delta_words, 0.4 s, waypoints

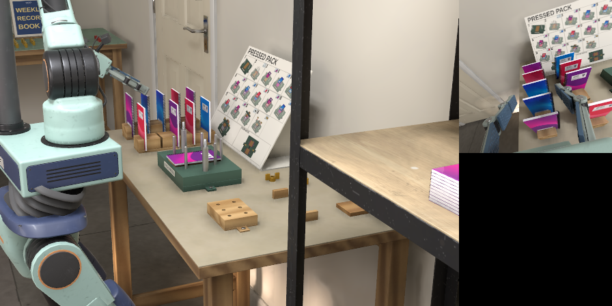R -282 499 2150, 77 54 33, 38 1 -92, 95. Camera 662, 0 32 95, 100 0 0

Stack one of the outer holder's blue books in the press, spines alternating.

R right 9 down 22 away 1 tipnear 1
